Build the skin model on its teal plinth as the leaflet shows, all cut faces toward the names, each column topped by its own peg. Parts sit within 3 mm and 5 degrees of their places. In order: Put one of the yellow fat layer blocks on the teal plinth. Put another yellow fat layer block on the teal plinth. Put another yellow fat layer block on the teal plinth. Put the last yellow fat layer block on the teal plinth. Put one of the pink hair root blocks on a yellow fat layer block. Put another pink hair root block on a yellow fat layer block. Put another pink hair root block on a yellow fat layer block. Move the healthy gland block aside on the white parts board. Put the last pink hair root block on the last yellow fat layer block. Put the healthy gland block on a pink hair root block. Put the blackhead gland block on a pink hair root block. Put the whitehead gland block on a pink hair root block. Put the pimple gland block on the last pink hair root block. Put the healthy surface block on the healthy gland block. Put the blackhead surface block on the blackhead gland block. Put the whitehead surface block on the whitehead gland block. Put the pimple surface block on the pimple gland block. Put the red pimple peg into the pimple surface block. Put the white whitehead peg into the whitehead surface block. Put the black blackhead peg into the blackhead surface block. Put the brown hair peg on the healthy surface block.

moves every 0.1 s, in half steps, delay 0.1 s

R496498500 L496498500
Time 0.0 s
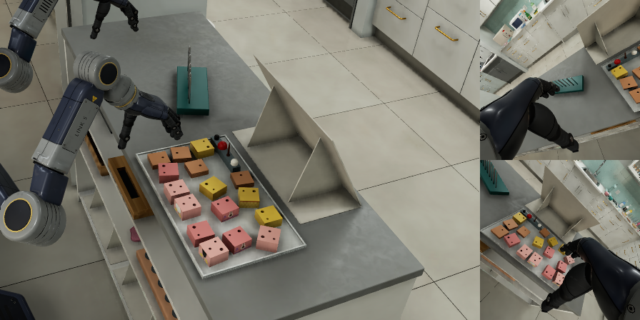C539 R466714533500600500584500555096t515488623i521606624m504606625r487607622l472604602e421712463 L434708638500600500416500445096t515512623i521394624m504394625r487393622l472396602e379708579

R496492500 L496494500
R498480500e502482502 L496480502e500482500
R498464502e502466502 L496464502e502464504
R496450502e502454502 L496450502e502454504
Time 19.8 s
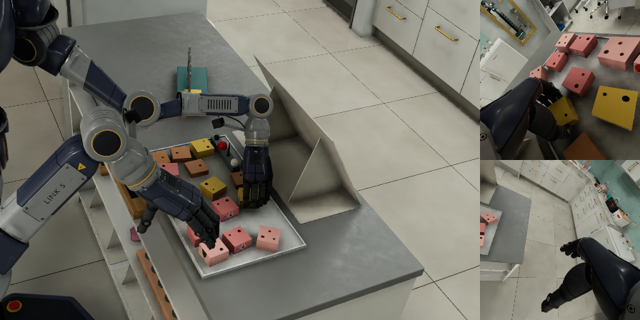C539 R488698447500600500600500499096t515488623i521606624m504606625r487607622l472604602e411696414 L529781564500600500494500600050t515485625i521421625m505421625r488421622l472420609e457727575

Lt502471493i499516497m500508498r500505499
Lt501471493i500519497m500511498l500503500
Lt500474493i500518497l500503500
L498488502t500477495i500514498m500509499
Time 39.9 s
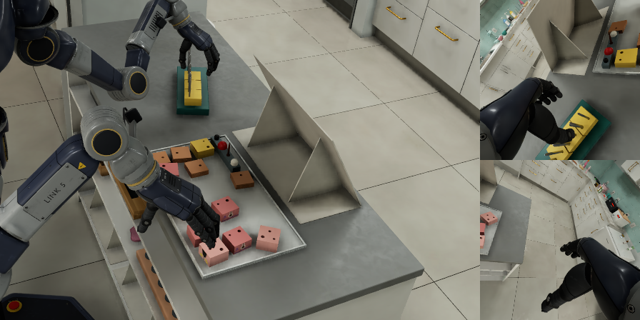C539 R488698447500600500600500499096t515488623i521606624m504606625r487607622l472604602e412696414 L489752669500600500405500532066t515494624i521413626m504413625r487413622l472411609e443738622

L508504408500534500500e465540493
L508512414498532500500e449542509
L508524414498534500500e456534502
L508532412498536500500e469528487
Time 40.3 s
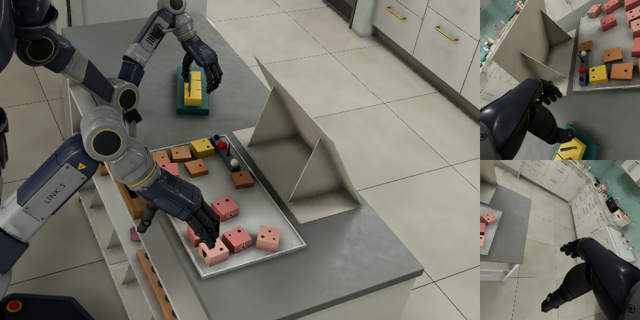C539 R488698447500600500600500499096t515488623i521606624m504606625r487607622l472604602e412696414 L491753649500600500417500556066t515494624i521413626m504413625r487412622l472411609e437746618

L510538411498536500500e478526478
L510542411498536500500
L508542410498536500500
L508542412498536500500
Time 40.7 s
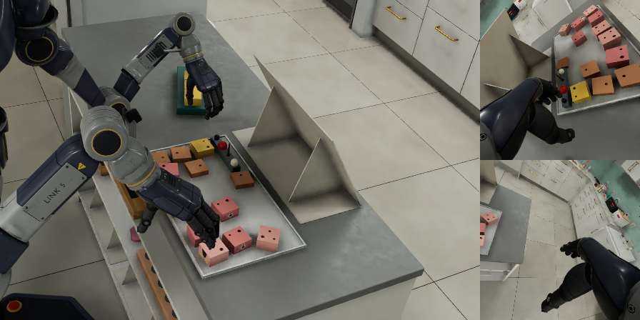C539 R488698447500600500600500499096t515488623i521606624m504606625r487607622l472604602e412696414 L494762629500600500435500576066t515494624i521413626m504413625r487412622l472411609e432752614

L507538426500532500500
L505530442500526500500
L501518464498516500500
hold
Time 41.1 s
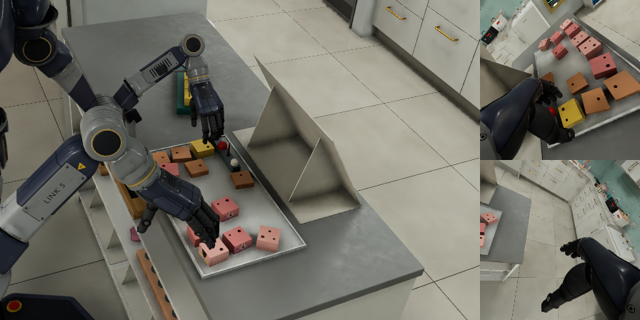C539 R488698447500600500600500499096t515488623i521606624m504606625r487607622l472604602e412696414 L495769614500600500454500589066t515494624i521413626m504413625r487412622l472411609e430755608

hold
hold
hold
hold
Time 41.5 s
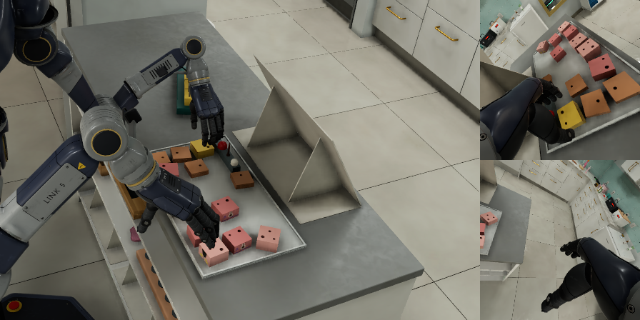C539 R488698447500600500600500499096t515488623i521606624m504606625r487607622l472604602e412696414 L495770614500600500455500589066t515494624i521413626m504413625r487412622l472411609e430756608

L500498502
L500498504
hold
L498500502
hold
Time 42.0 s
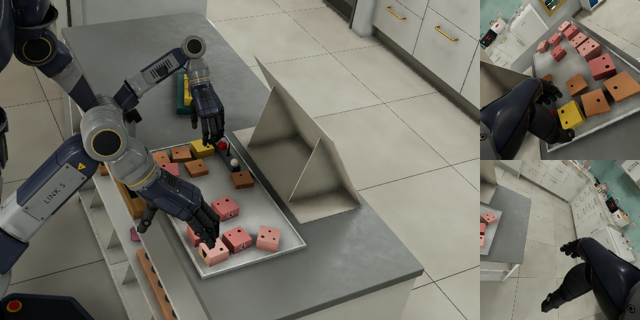C539 R488698447500600500600500499096t515488623i521606624m504606625r487607622l472604602e412696414 L496770614500600500455500589066t515494624i521413626m504413625r487412622l472411609e430755608

hold
L498508500
L498522498
L498532498
L500538498502500498500t500498500i500501500m500502500r500501500
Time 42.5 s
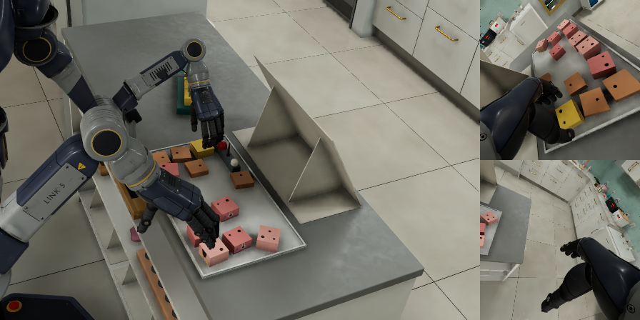C539 R488698447500600500600500499096t515488623i521606624m504606625r487607622l472604602e412696414 L496773614500600500454500589066t515494624i521413626m504413625r487412622l472411609e429756608

L500536498t500490500i500510500m500510500r500510500l500509500
L498532500t500489500i500511500m500511500r500511500l500511500
L498520502t500494500i500502500m500501500r500505500l500505499
Lt500484498i500506499m500503499r500503500l500503499
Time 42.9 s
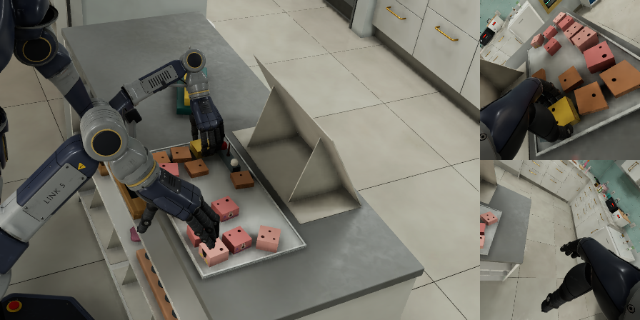C539 R488698447500600500600500499096t515488623i521606624m504606625r487607622l472604602e412696414 L496780613500600501455500589050t516486625i521421626m504421625r487422622l473420609e426758606

Lt501473494i499513498m500506499
Lt502470492i499516497m500508498r500505499
Lt502470492i500518497m500510498r501506499
Lt501472493i500518497l499504501
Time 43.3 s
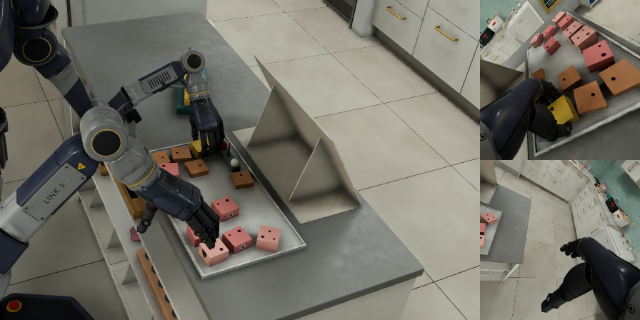C539 R488698447500600500600500499096t515488623i521606624m504606625r487607622l472604602e412696414 L496781613500600501455500589047t516482624i521420625m504421625r487421622l473421609e425758606

Lt501475494i500516498m501509499
L498486502t500478495i500513498m501508499r500504499
L498466502t500481496i500511499m500506499l499501500
L496446504t499484497i500509499r500503499l500501500
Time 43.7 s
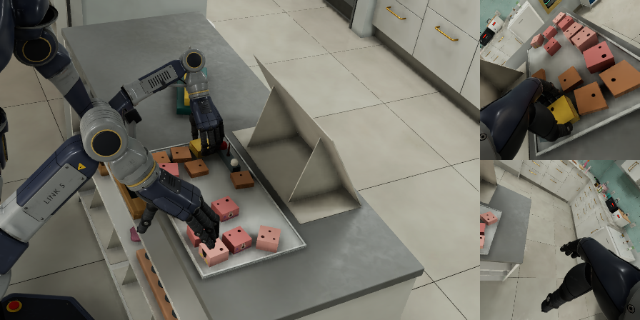C539 R488698447500600500600500499096t515488623i521606624m504606625r487607622l472604602e412696414 L496779613500600501455500589047t516482624i521421625m504421625r487422622l473425610e426758606

L491436507t499487498i500508499m500505499
L489448509498492500500r500502500
L489470509498480500500
L489488509500470502500t499485497i500508499
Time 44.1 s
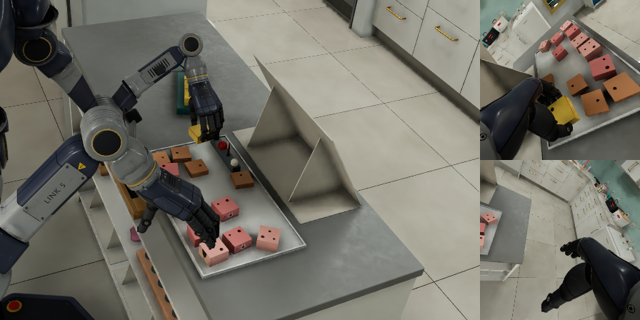C539 R488698447500600500600500499096t515488623i521606624m504606625r487607622l472604602e412696414 L495767615501600500451500587048t516483625i521421625m504421625r487422622l473425609e429756608

L489496509500466500500t499484497i500509499
L489500509500464500500
L487502511500462500500t500482497i500510499r501503500
L485502513500462500500t500481497
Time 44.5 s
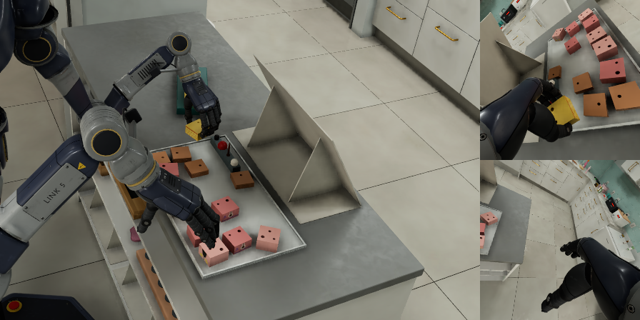C539 R488698447500600500600500499096t515488623i521606624m504606625r487607622l472604602e412696414 L493767616500600500432500574048t515483624i521421625m504421625r487422622l473425609e425759605

L483504514500462500500
L480506516500462500500t500482497
L478506518500464500500
L478508520500464500500
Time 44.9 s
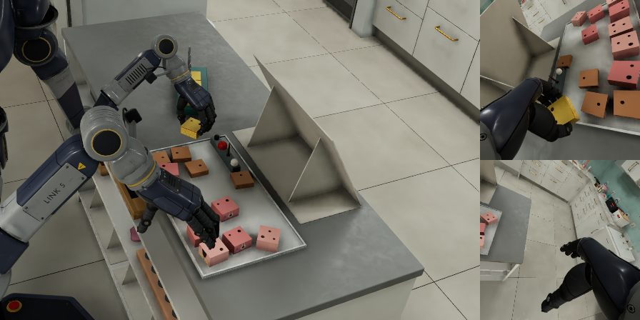C539 R488698447500600500600500499096t515488623i521606624m504606625r487607622l472604602e412696414 L489768620500600500412500548047t515483624i521421625m504421625r488422622l473425609e419762602

L478508520500462500500t500484497i499509499r500503499
L478508518500462500500
L478508518500464498500
L480510518500462498500
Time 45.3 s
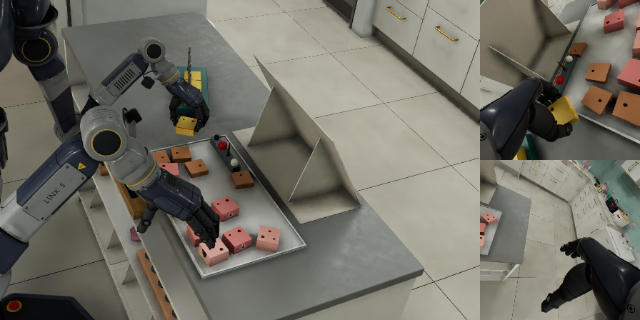C539 R488698447500600500600500499096t515488623i521606624m504606625r487607622l472604602e412696414 L485770624500600500402500522047t515483624i521421625m504421625r488422622l473425609e411765598

L480510516500462500500
L480508516500462500500
L482508516500462500500t501483497
L482508516500462500500
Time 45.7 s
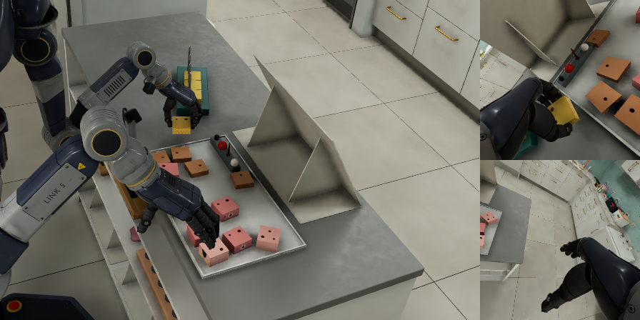C539 R488698447500600500600500499096t515488623i521606624m504606625r487607622l472604602e412696414 L481772627501600500400501493047t515483624i521421625m504421625r488422622l473425609e404766595

L482508516500462500500
L481510514500462500500
L483508514502464500500
L482508516500464500500
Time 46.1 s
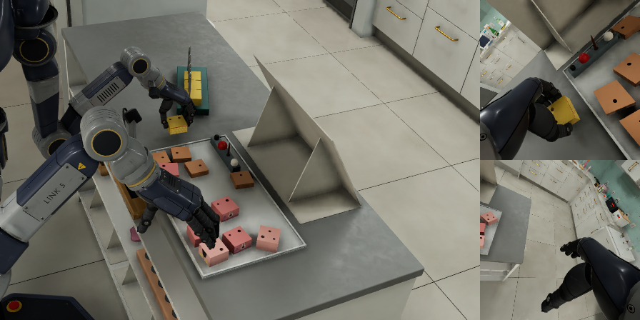C539 R488698447500600500600500499096t515488623i521606624m504606625r487607622l472604602e412696414 L477774631501600500407501464047t516483624i521421625m504421625r488422621l473425609e398767592

L482510516500462500500
L480510516500462500500
L478512518500464500500
L480512518500464500500
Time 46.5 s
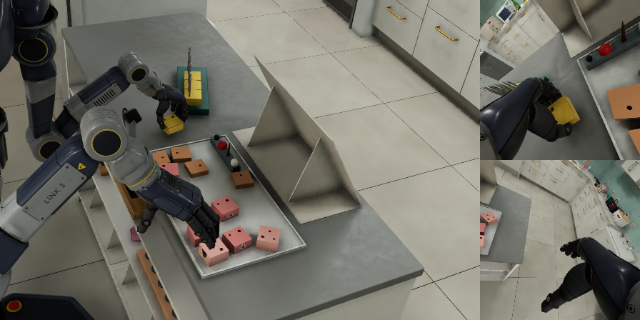C539 R488698447500600500600500499096t515488623i521606624m504606625r487607622l472604602e412696414 L473777634501600500420501440047t516483624i521421625m504421625r488422621l473425609e394767591

L483514514500462502500
L485514513500464502500
L489514511500468500500
L491514507500480500500
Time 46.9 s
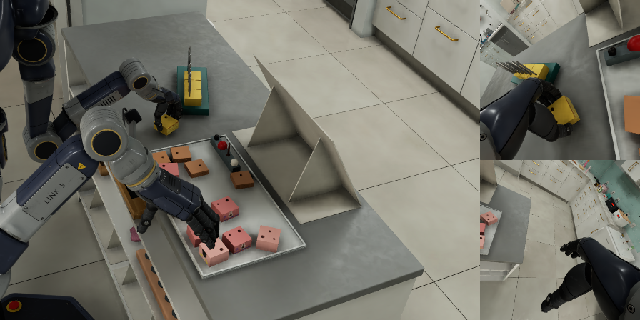C539 R488698447500600500600500499096t515488623i521606624m504606625r487607622l472604602e412696414 L470780637500600500439500420047t516483624i521421625m504421625r488422621l473425609e391767590

L494516503500492500500
L496512502
hold
Lt499482497i500510499m500506499r500502500
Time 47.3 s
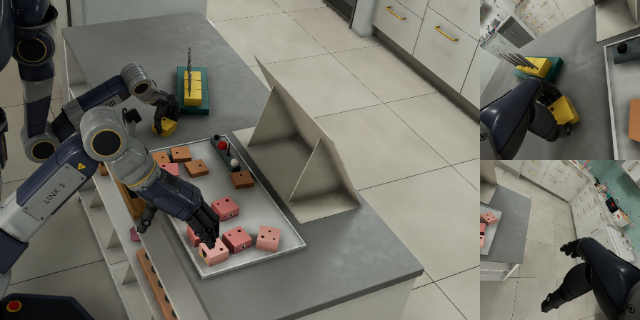C539 R488698447500600500600500499096t515488623i521606624m504606625r487607622l472604602e412696414 L469782638501600500445501417047t516483624i521421625m504421625r488422621l473425609e390767590

hold
Lt499483497m500505499
Lt500492499i500504500m500502500r500501500
L498500502t500501500i500499500m500499500r501500500
Lt500502500i500498500m500498500r500498500l500498500
L498498502t500503500i500497500m500497500r500497500l500496500
Lt500503500i500496500m500496500r500496500l500495500
Lt500509500i500493500m500493500r500492500l500488500
L498496500i500496500m500495500l500489500
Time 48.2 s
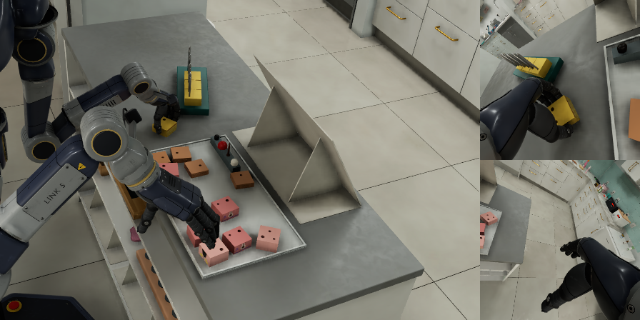C539 R488698447500600500600500499096t515488623i521606624m504606625r487607622l472604602e412696414 L469782638500600500445500417053t516486624i521418626m504418625r488419622l473422610e390767590

Lt499505500i500498500r500496500
L498482500
L498462502
L496458502500502500500
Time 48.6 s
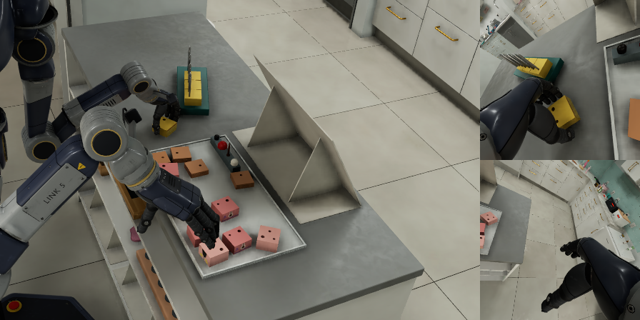C539 R488698447500600500600500499096t515488623i521606624m504606625r487607622l472604602e412696414 L469780638500600500445500417066t515494624i521413626m504413625r488412622l473412610e391767590

L494468501500506500500l499498499
L494482499500518500500
L494492501500530500500
L496496502500534500500
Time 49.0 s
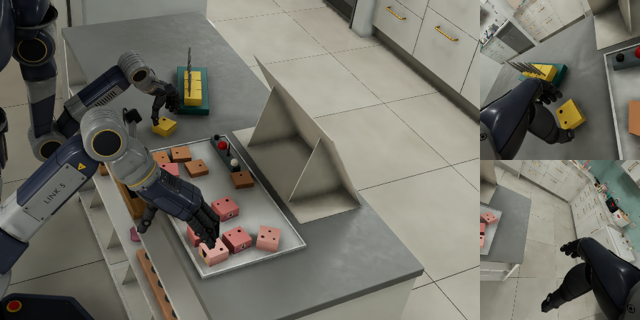C539 R488698447500600500600500499096t515488623i521606624m504606625r487607622l472604602e412696414 L469773637500600500439501421066t515494624i521413626m504413625r488412622l473413610e394767591

L498496502500536500500
L498498502500536500500
L498498502500536500500
L498498500498538500500
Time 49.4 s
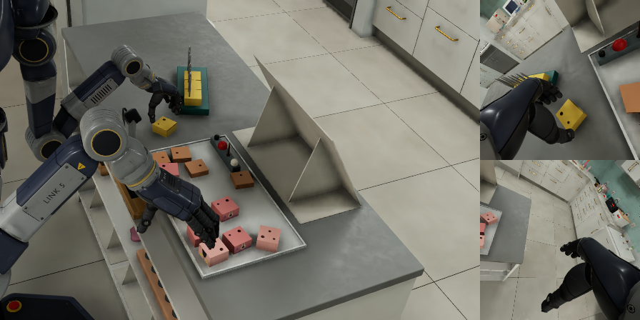C539 R488698447500600500600500499096t515488623i521606624m504606625r487607622l472604602e412696414 L468773638500600501420500439066t515494624i521413626m504413625r488412622l473414610e394767590

L496498502498536500500
L496498502500536500500
L498498502500536500500
L498498500500536500500
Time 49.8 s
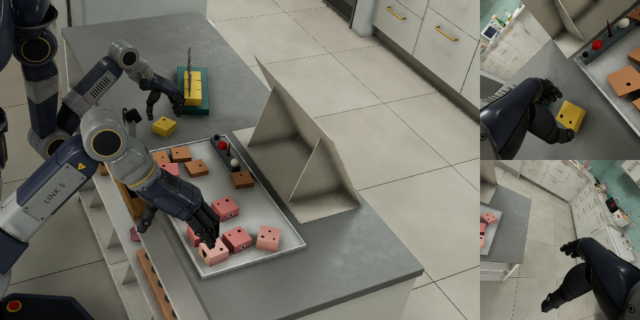C539 R488698447500600500600500499096t515488623i521606624m504606625r487607622l472604602e412696414 L468772637500600500407500464066t515494624i521413626m504413625r488412622l473414610e396767591

L498500500500536500500
L498498502500536500500
L496498502498536500500
L496498502498538500500
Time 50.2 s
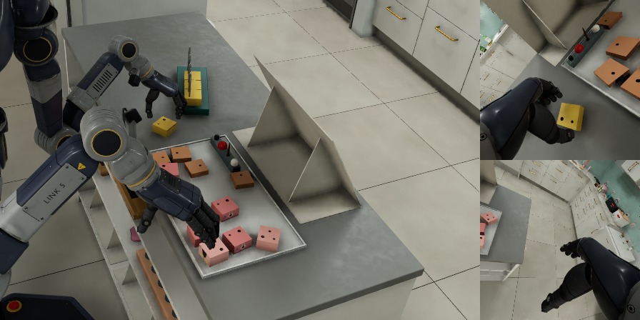C539 R488698447500600500600500499096t515488623i521606624m504606625r487607622l472604602e412696414 L468772637500600500400500491066t515494624i521413626m504413625r488412622l473414610e401767594

L496500502500536500500
L498498502500536500500
L498498502500536500500
L498498500500536500500
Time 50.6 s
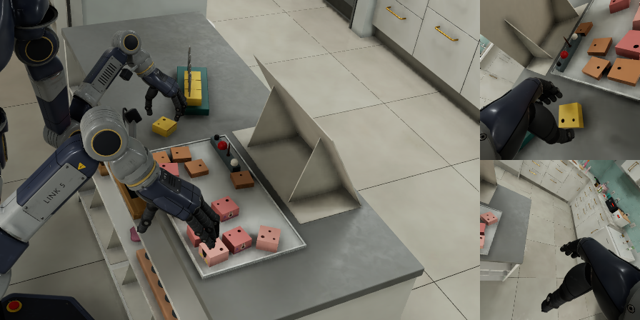C539 R488698447500600500600500499096t515488623i521606624m504606625r487607622l472604602e412696414 L468772637500600500402500519066t515494624i521413626m504413625r488412622l473414610e406766598

L496498500500536500500
L496498502500536500500
L496498502498536500500
L498498500498526500500
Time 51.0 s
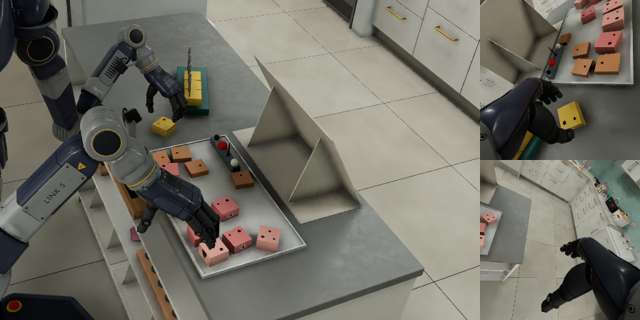C539 R488698447500600500600500499096t515488623i521606624m504606625r487607622l472604602e412696414 L467771637500600500411500545066t515494624i521413626m504413625r488412622l473414610e411764602

L498500502500510500500
hold
L498500500
L498498500500500500500
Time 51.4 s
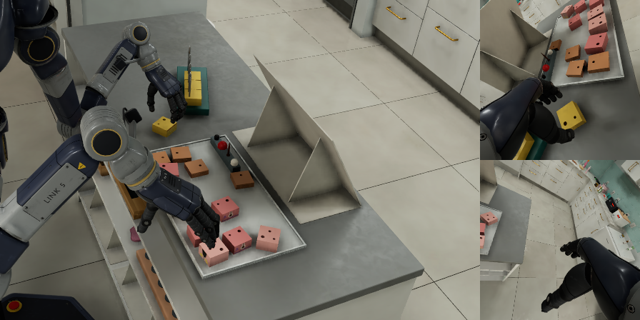C539 R488698447500600500600500499096t515488623i521606624m504606625r487607622l472604602e412696414 L467772637500600500416500555066t515494624i521413626m504413625r488412622l473414610e413763604

hold
L500506502500498500500
L502526500500494500500
L502542500500492500500t500494500i500505500m500506500r500506500l499501499
L500548500t500488500i500511500m500511500r500511500l499507499
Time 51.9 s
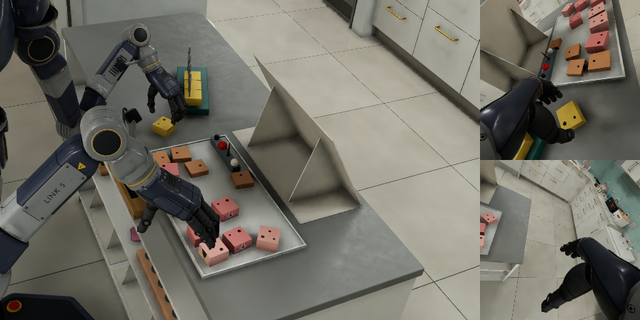C539 R488698447500600500600500499096t515488623i521606624m504606625r487607622l472604602e412696414 L468774637500600500415500553066t515494624i521413626m504413625r488412622l473414610e412764603

L500542500t500498500i500500499m501500500r500505500l499502499
L498524500t501490499i500505499m501503499r500505500l499504498
Lt501479497i500510499m500505499r500503500
Lt502468492i500518498m500511498
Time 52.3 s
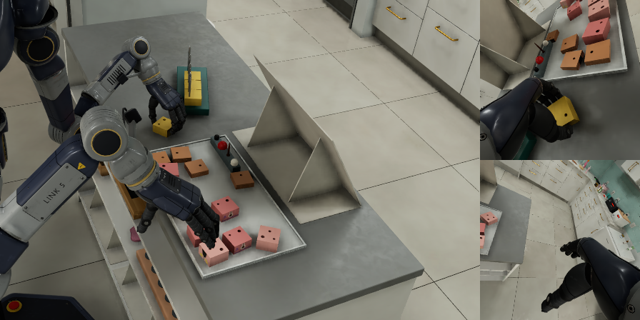C539 R488698447500600500600500499096t515488623i521606624m504606625r487607622l472604602e412696414 L468782637499600500414500552054t515486624i521418625m504418625r488420622l473419609e408765600

Lr500505499l500502500
Lt502471492i499518497m500510498r500506499l500504500
Lt501473493
L500492502t500477495i500515498m500509499r500505499
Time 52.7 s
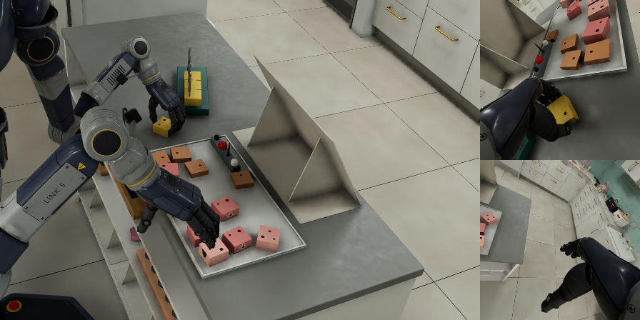C539 R488698447500600500600500499096t515488623i521606624m504606625r487607622l472604602e412696414 L468782637500600500414500551047t516482624i521420625m504421625r487421622l472423609e408765600

L500476504t500480495i500513498m501507499r501504499
L499456508500498500500t499483497i500511499m501506499
L502438520500492500500t499486497i500509499m500505499r500502500
L507426535500486500500t499487498i500508499r500502500
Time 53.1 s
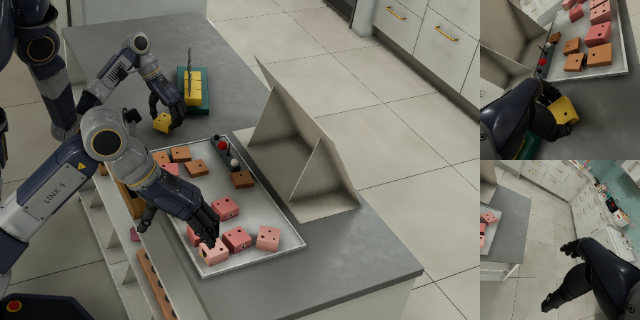C539 R488698447500600500600500499096t515488623i521606624m504606625r487607622l472604602e412696414 L468777638500600500414500551047t516483624i521421625m504421625r488422621l472425609e410765602

L508428539500486500500t499487498m500504499e531478553
L508434539500486500500t499485497m500505499e508480567
L506440543500486500500t500482497i500509499e497478572
L508440547500484500500i500510499e500472568
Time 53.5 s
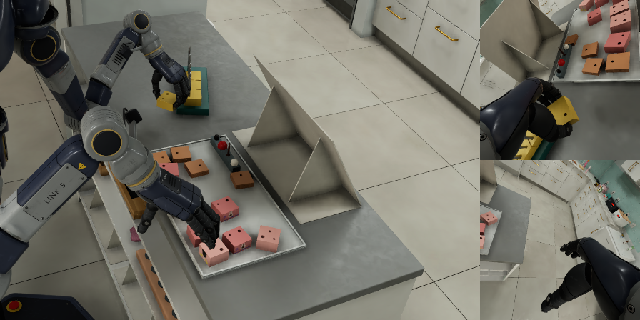C539 R488698447500600500600500499096t515488623i521606624m504606625r487607622l472604602e412696414 L470762646500600500409499542048t515484624i521421625m504422625r487422622l472425609e416760613

L511442555498482498500t500481497e512466563
L514448570500482498500e521462558
L518464586500480500500e521460554
L521480598500480500500
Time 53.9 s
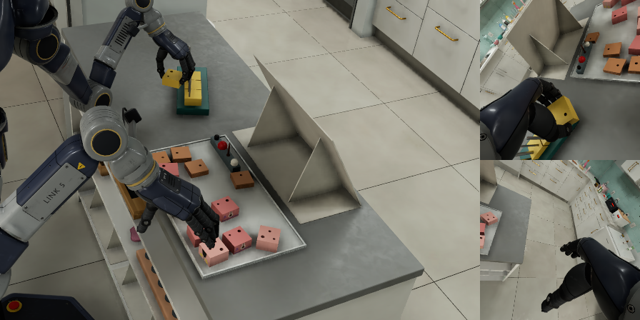C539 R488698447500600500600500499096t515488623i521606624m504606625r487607622l472604602e412696414 L472751656500600500405500532047t515483624i521421625m504421625r487422622l472425609e418753627

L523492602500480500500
L523496604502478498500t500483497
L521496604502478498500
L523496602502480498500
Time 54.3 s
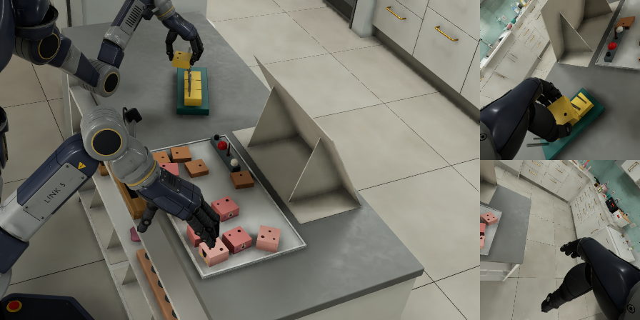C539 R488698447500600500600500499096t515488623i521606624m504606625r487607622l472604602e412696414 L478748680500600499401500515047t515483624i521421625m504421625r487422622l472425609e422744638

L523498602502480500500
L521500598502482500500
L517506582502484498500
L512512561502486498500
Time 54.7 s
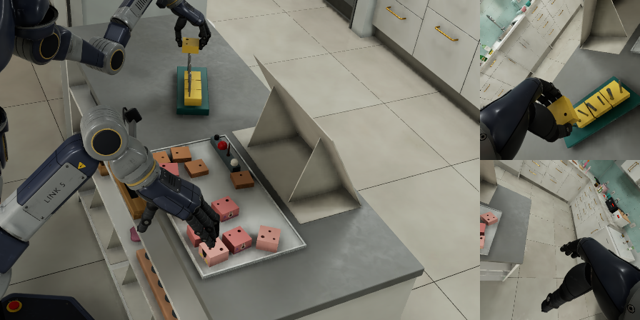C539 R488698447500600500600500499096t515488623i521606624m504606625r487607622l472604602e412696414 L484747702499600499400499500047t515483624i521421625m504421625r487422622l472425609e425731647

L507514533
L501512510
hold
L498502496502500498500
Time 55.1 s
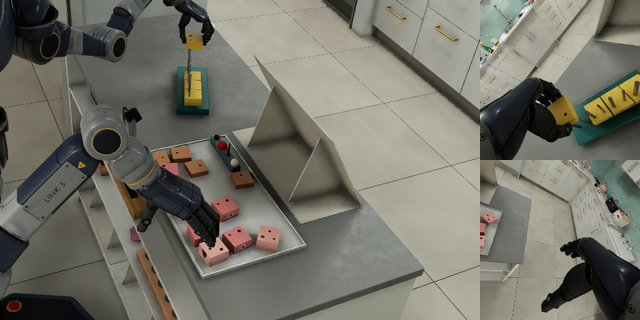C539 R488698448500600500600500499096t515488623i521606624m504606625r487607622l472604602e412696414 L485750711499600499400499494047t515483624i521421625m504421625r487422622l472425609e425725651

hold
hold
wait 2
L498498496
hold
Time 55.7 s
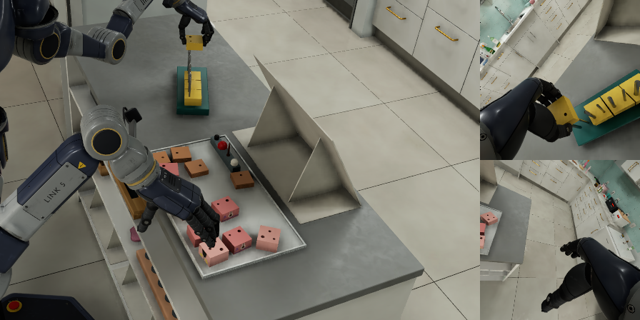C539 R488698447500600500600500499096t515488623i521606624m504606625r487607622l472604602e412696414 L486751711500600500400500494047t515483624i521421625m504421625r487422622l472425609e425726650

hold
hold
L496502498500504502500
L494508497498506502500
L494510499498504500500
